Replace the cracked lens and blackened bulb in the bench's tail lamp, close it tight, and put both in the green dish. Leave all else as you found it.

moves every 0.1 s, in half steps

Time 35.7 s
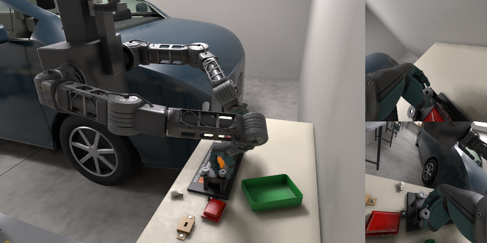C527 R523639424500600499447500585032t514522624i524569625m507570625r490542558e455577414 L553638494500600500430500428032t516477625i524430626m506430625r490458558e514573561

R499500496502600498500t501499500r500497507e415496399 L500500500500610500500t499502500i500497500r500503507e511472593
R500498498502606498500i500501500r500499505 L498502500500616502500r500501506
R500498500504606497500t501501500r500500504 L500500500500616502500
R502496502504606497500e409484428 L500500500500616500500e492486600
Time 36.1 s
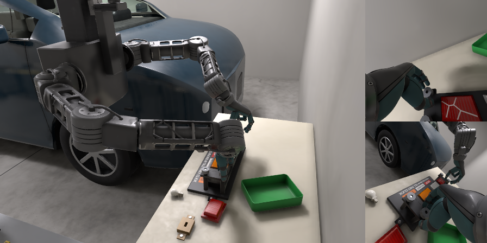C527 R523639424500600499518501598034t514522624i524571625m507572625r490540565e437576395 L553638494500600501400500503034t515478625i524429626m506429625r490460565e515569580

R500498500504602497500 L498498500498612500500r500500501
R500496500504594497500r500500501 L500500500498606502500
R500496500504584497500 L502500500498596502500
R502496502502576498500e468454486 L502498500498584500500e493494533
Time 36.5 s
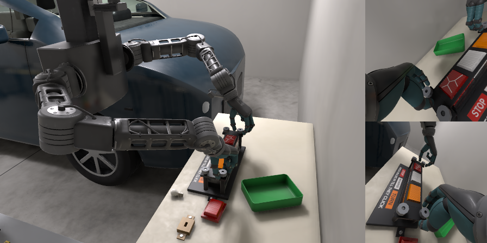C527 R522639424500600500574500567034t515522624i524571625m507572625r490540566e423571386 L552638494500600501428499569034t515478625i524429626m506429625r490460566e512568595

R502498502502568500500 L502498500498574500500
R500498502502562500500 L504498499498568500500
R498500500502560500500 L502500500498564502500
R498500500502560500500 L500500500498562500500
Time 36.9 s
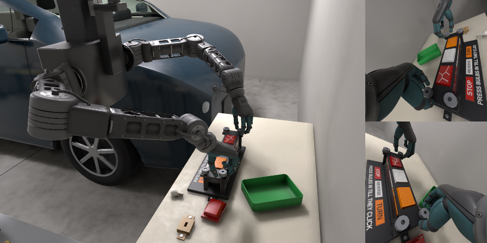C527 R522639424500600500596500528034t515522624i524571625m507572625r490540566e420561385 L553638494500600500468500595034t515478625i524429626m506429625r490460566e511569598

R500500500502562500500 L500500498500564500500
R502500502500568500500 L500500500500568500500
R502498502500576500500 L500500500500576500500e507528463
R502498502502586498500 L500500500500586500500
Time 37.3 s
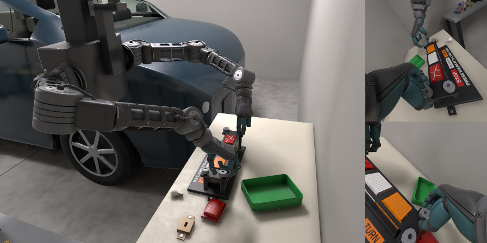C527 R522639424499600500598501478034t515522624i524571625m507572625r490540566e423559387 L553638495500600500518500598034t515478625i524429626m506429625r490460566e512576593

R502498500502596498500 L500500498500594500500
R502500500502606500500e566502541 L500500498498600500500e508514402
R502500500502612500500 L500500500498602500500
R502500502502614500500e579508559 L502498500500600498500
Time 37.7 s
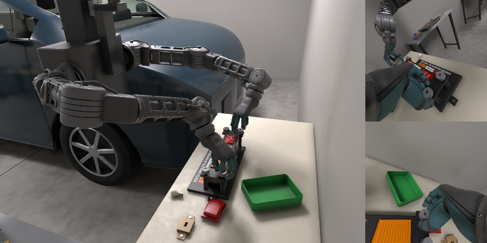C527 R523639424501600500556500417034t515522624i524571625m507572625r490540566e435560394 L553638494499600499578501563034t515478625i524429626m506429625r490460566e514579574

R498502500502612500500 L500500500502596498500
R498502500500612502500e570524565 L500500500502592498500
R498504502502606502500 L500500500502582500500
R501502504500568502500 L500500500502550500500
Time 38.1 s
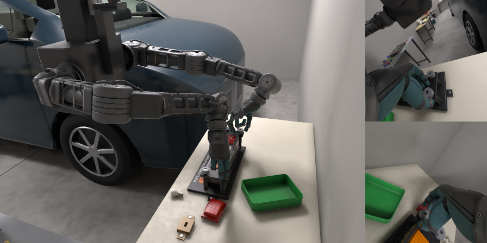C527 R523639424501600500483500401034t515522624i524571625m507572625r490540566e449565406 L552638494499600499600501507034t515478625i524429626m506429625r490460566e510579548

R498502500500526502500 L500500500502520498500
R498500500500504500500
L502500502
hold
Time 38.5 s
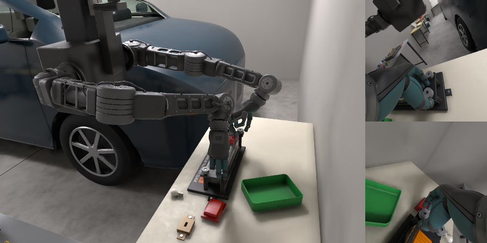C527 R523639424500600500479500402034t515522624i524571625m507572625r490540566e451566408 L552638494500600500600500503034t515478625i524429626m506429625r490460566e509578544

hold
hold
Rt500505500i500495500m500496500 Lt500494500i500506500m500504501
R500500500500502500500
Ri500495500m500496500 Lt500495500i500506500m500505500
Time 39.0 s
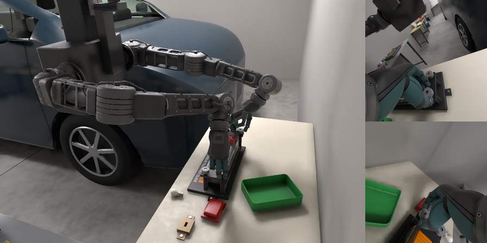C527 R523639424500600500478500402026t515526624i524567625m507568625r490540566e451566408 L553638494500600500600500504026t515474625i524434626m506432626r490460566e509578544

R500500500500500500500t500504500i500495500m500496500 Li500506500m500506500
R500500500t500499500i500495500m500496500 Lt500500499i500506500m500506500
Ri500495500m500496500 Li500506500m500505500
Ri500499500m500496500 Lt500496499i499502499m500501499
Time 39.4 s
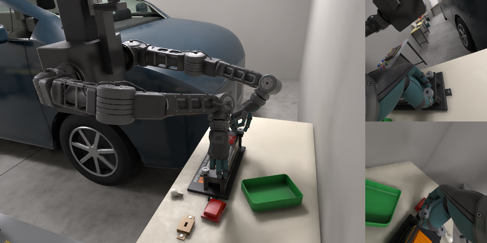C527 R523639424500600500478500402023t515525624i524563626m507564625r490540566e451566408 L552638494500600500600500504021t515474624i524439626m506437626r490460566e509578544

R500500500500492500500m500495500 L502500500500494500500t500489498i499503498m500502498r500500499
R502500500500454500500t500501500i499498500m499500500e479478477 L502500500500466500500t501484496i499505497m500505497r500500497
R502500500500414500500t501507499i499495499m499498499r500500499 L500500500500436500500t501485496i499508497m500507497
R500498502498392500500t501512497i499493498m499496498r500500497 L498500502500416500500r500500497e532502623
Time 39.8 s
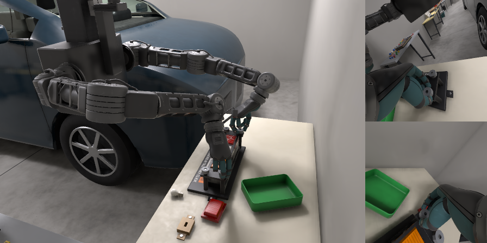C527 R523639424500600500519500402020t515527624i524563626m506562625r490540566e446563404 L553638494500600500594500533019t514471624i524438625m507437625r490460563e512579554

R500498502498388500500t501515496i499491497m500494497 L500498500500406500500i498508498r500500497
R500498502498388500500t501513497r500500497e425484440 L500498500500400500500
R500498500500388500500t500513497i498490497m500494498r500500497 L500500500498398500500t503486496i498507498r500500497
R500498500500392500500t500511497e427494454 L500500500498398500500e493488610
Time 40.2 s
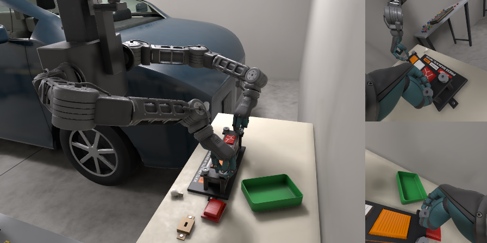C527 R523639424500600500584500445018t515529624i524563626m506562625r490540561e432560391 L553638494500600501550499587019t514471624i524438625m507437625r490460559e514579580

R498498500500398500500t500513497r500500497 L500500500498402500500r500499497
R498498498500406500500 L500500502500410500500
R498500498500416500500i499489497r500501497e472486488 L500500502500416500500e491462552
R500500498500428500500t500512497m500493497 L500500500500426500500t502487497r500499499
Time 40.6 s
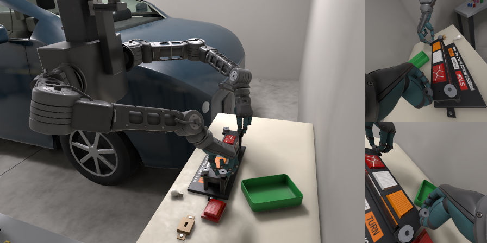C527 R523639425500600500600500508018t515529624i524563626m506562625r490541558e422559386 L553638494500600500489500599019t515471624i524438625m507437625r490459557e512574595

R500498498500436500500 L500500502500434500500
R500498498500440500500r500501498e493530493 L500500502500438500500
R500500498500442500500e497556492 L500500502500436500500r499499499
R499500496500442502500 L500500502500434500500e500490500
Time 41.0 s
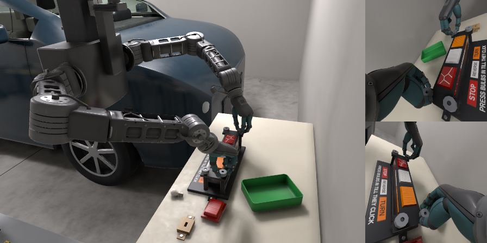C527 R523639425501600500587499549018t515529624i525563626m506562625r490542556e420564385 L553638494500600500447500585019t515471624i524438625m507436625r490457556e511567597

R499500496500438502500 L500500500500430500500
R499500496498432502500 L500502500500422500500
R499500496498424502500 L500502500502410500500e510496458
R499502496499414504500 L500500500502400500500
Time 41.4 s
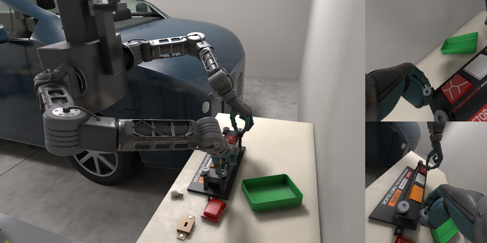C527 R523639425501600499552500585018t515529624i525563626m506562625r490542556e425572387 L553638494500600500409500542019t515471624i524437625m507436625r489457556e513567593

R497502496501404504500e571526546 L500500500502390500500
R497502496500398502500 L500500500500384500500
R497502496498394502500 L500500500500382500500
R498502498499394504500e598504593 L500500500502382500500e501516397
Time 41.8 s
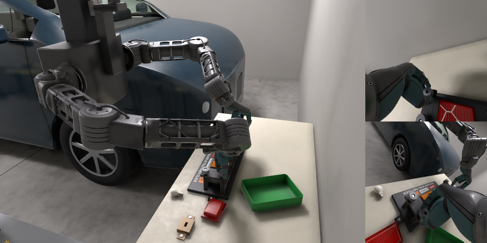C527 R523639425502600500482500598018t515529624i525563626m506562625r490542556e441577398 L553638494499600499407499462019t515471624i524438625m507437625r489457556e515569575

R498502498499392504500 L500500500502384500500
R498502498498404502500 L500500500502398498500
R498502500498444502500t501511496i497489496r500501500 L498500500502440500500
L498500500502478500500
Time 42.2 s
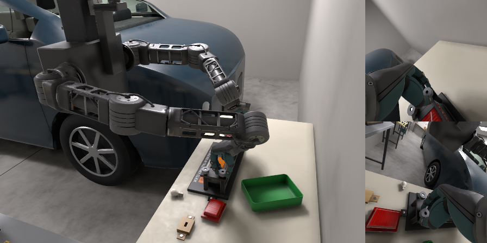C527 R523639424501600501434500575018t515529624i525562626m506562625r490543556e455577415 L553638494500600500444500417019t515471624i524438625m507437625r489457556e514573559

R498500498498498502500
R498500498
Rt501508498i498493498m500496499 L500500500500502500500t501491498i499505499m499505499
Rt500502500i500498500m500499500 Lt500498500i500501500m500501500
Rt500499500i500502500m500502500 Lt500502500i500499500m500498500
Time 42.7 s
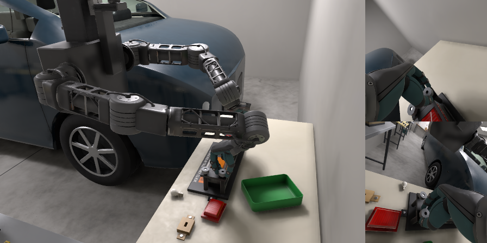C527 R523639424501600500434501575020t515528624i525563626m506562625r490543556e456577416 L553638494500600500444500417021t515472625i524437626m506436626r489457556e513574558

Rt500497500i500503500m500504500 Lt500503500i500496500m501496500
R498502498500514502500t500493500i500508499m500508500r500499501e497492490 L500500500500514500500t500506500i500492500m500493500r500500501
R498502500500552502500i499509499m500508500r500498505 L500500500500556500500t500506500i500492500m500494500r500501505e508478543
R500498498500588500500t500497500i499506499m501506500r500499505 L500500500498594500500t500503500
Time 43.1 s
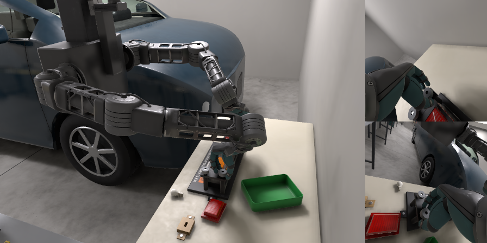C527 R523639424500600499453501588034t515522624i524572625m506571625r490542559e453576412 L553638494500600500425500434034t515478625i524429626m507430625r489458559e514572562

R500498500502604500500i500501500m501502500r500499505 L498500500500614500500i500498500r501501505
R498498500504606499500i500499500r500499505 L498502500500616500500r501501505
R500498502504606499500r500499505e406488421 L500500500500616502500r500501505e497480604
R500496500504604497500 L500500500498614502500
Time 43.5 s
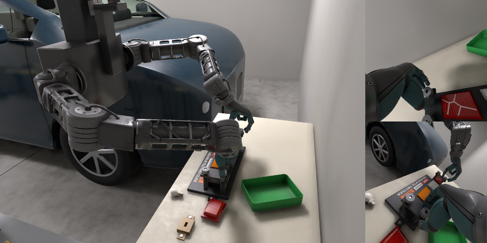C527 R523639424500600499526501597034t515522624i524571625m507572625r490540565e435575394 L552638494500600501401500511035t515478625i524428626m507429625r490459565e515568582

R500496500504598497500 L500498500498610500500r500501502e486492583
R500498502504590497500 L500500502498604500500
R500498502502582500500e458458478 L502498500498592500500e491500534
R502498502502574500500 L504500499498580502500
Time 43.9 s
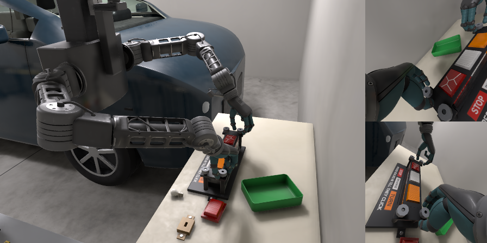C527 R522639424499600499578501563034t515522624i524571625m507572625r490541566e423568386 L552638494500600501432499573035t515478625i524428626m507429625r490460566e512567596

R502496500502566498500 L502498500498572502500
R500498502502560498500 L500500500498566500500
R498498502502558500500 L500500500498562500500
R500500502502560500500 L502500500500562500500
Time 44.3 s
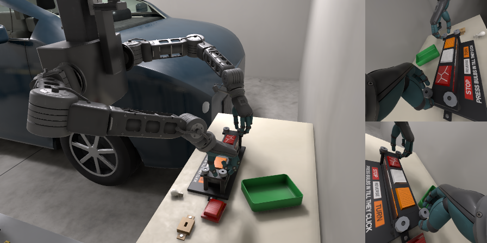C527 R522639424500600500597500524034t515522624i524571625m507572625r490541566e421560385 L552638494500600500472500596035t515478625i524428626m507429625r490460566e511569598

R502500500502564500500 L500500500500566500500
R502500500502568500500 L500500500500570500500e508528469
R502500500502576500500 L500500500498576500500
R502498500500590500500e542498522 L500498498498586500500
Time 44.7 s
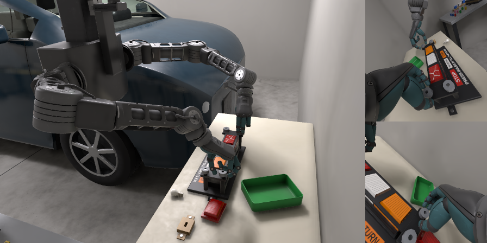C527 R522639424500600500596500474034t515522624i524571625m507572625r490541566e423558387 L553638494500600500523500597035t515478625i524428626m507429625r490460566e513575592

R502498502500600500500 L500500500500594500500
R502498502502608498500e571496546 L500500500500600500500
R500500500502612500500 L500500500500602500500
R500500500500612500500 L500500498500600500500e492496372
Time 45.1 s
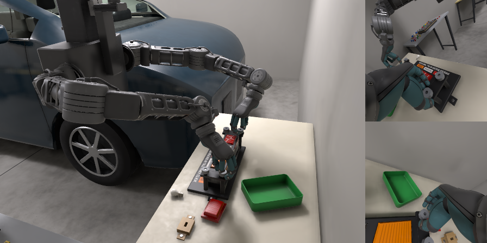C527 R523639424500600500551500414034t515522624i524571625m507572625r490541566e437558395 L552638494499600500581501559035t515478625i524428626m507429625r490460566e514580572

R500502500502614502500 L502500498500596498500
R500502502502614502500e568528565 L502498500500590498500
R498502502502596502500 L500500502502574498500
R498502502500554500500 L500498502504540497500
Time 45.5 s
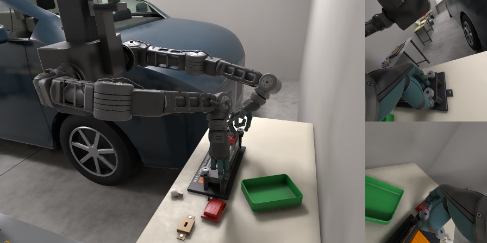C527 R523639424500600500481500402034t515522624i524571625m507572625r490541566e450564408 L552638494499600499600501506035t515478625i524428626m507429625r490460566e510579547

R498502500 L500500502504514497500
hold
hold
R500500500500500500500t500504500i500496500m500495500 Lt500494500i500506500m500505500
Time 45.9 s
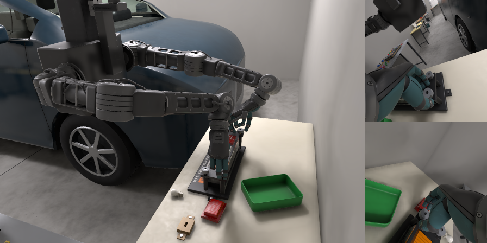C527 R523639424500600500479500402034t515522624i524571625m507572625r490541566e451564409 L552638494500600500600500503034t515478625i524429626m507429625r490460566e509578544

R500500500500502500500 L502500500500500500500
Ri500496500m500495500 Lt500494500i500506500m500505500
Rt500503500i500496500m500495500 Lt500499500i500506500m500505500
Ri500496500m500495500 Li500506500m500505500
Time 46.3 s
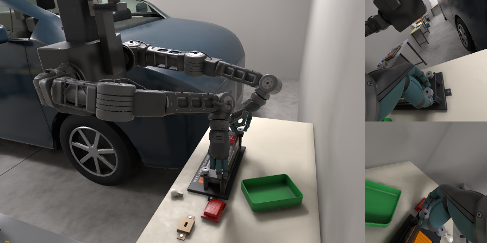C527 R523639424500600500478500402024t515526624i524566625m507565625r490541566e451565409 L553638494500600500600500503023t515474625i524437626m507436626r490460566e509578544

Rt500503500i500496500m500495500 Li500506500m500505500
Rt500499500i500496500m500499500 Lt500495499i499502499m500501499
R500500500500490500500t500499500i500501500m500499500 L500500500500494500500t501489497i499503498m500502498r500499498
R500500500500454500500t500505499i499499500m500497499r500500499e478484475 L500500500500466500500t501484496i498506498m499505498r500500497
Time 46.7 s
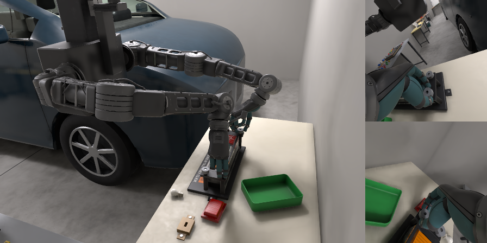C527 R523639424500600500484500401022t515526624i524564625m507563626r490541566e451564408 L553638494500600500600500507020t515473624i524438625m507437625r490460565e509578544

R502500500498414500500t501511498i499496499m499494498r500500497 L500500500500434500500t501484496i499507498m499506498r500500497
R500498500498392500500t501508498i500496499m499496498e439468442 L500500500500414500500i499508498r500500497e528500625
R500498500498388500500t500507498m500496498r500500497 L500500500500406500500m500507497r500500497
R500498500498388500500t500508498i499495498m500495498r500500497e425486440 L500500500500402500500t502487497i499507498m500506498r500500497
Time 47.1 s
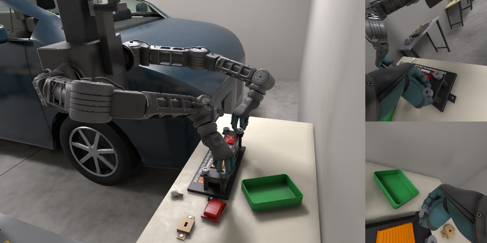C527 R523639424500600500556500417019t516528624i524564625m506562625r490541562e440559398 L553638494500600501577499563019t514472624i524439626m506437625r490460561e514579567

R500498500498388500500t499510498i499494498e421488445 L500500500500398500500t502485496m500507497r500500497
R500498500500392500500t499511497m500494497r500500497 L500500500500398500500i498507498r500499497
R500498500500398500500t499511497i499493498 L500500500498402500500r500499497e489480592
R500498498500408500500r500501497 L500500500498410500500t503485496
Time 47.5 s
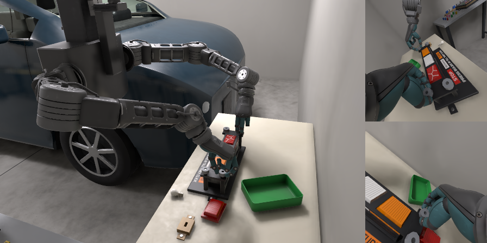C527 R522639424500600500598500478018t516530624i524564625m506562625r490541559e425558388 L553637494500600500517500598019t514471624i524439626m506437625r490459557e513577590

R500500498500416500500m500493497e472488488 L500502502500418500500
R500500498500428500500r500501498 L500502502500428500500r500499499e495458533
R500498498500438500500 L500502502500436500500
R500500498500442500500 L500502502500438500500
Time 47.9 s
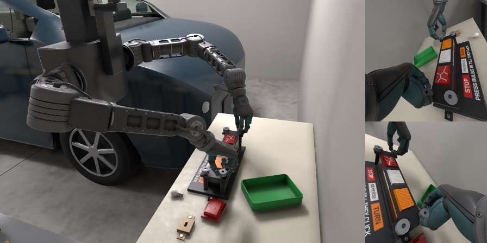C527 R523639424500600500596500529018t515530624i524564625m506562625r490542557e421557386 L553637494500600500468500595019t514471624i524439626m506437625r490458556e512569597

R500500498500444502500r500501499e495556491 L500502502502438500500e499480504
R500500498500442502500 L500502502502436500500
R499500496500438502500 L500502502502430500500
R499500496500432502500 L500502502502424500500
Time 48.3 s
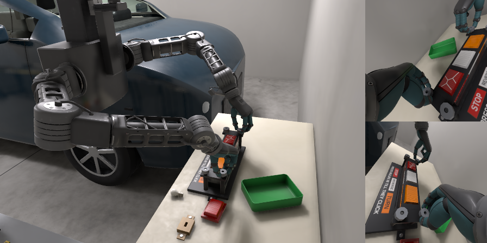C527 R523639424500600500575500566018t516530624i524564625m506562625r490543556e421568385 L552637494500600499428500570019t514471624i524438626m506436625r490458556e512566597

R500502498500424502500 L500502502502412500500
R498502498498414502500 L500502500502400500500t503487496i498509497r500499499e514502439
R498502498498404502500 L500502500502390500500
R498502498498398502500e585516561 L500502502504384499500e510506404
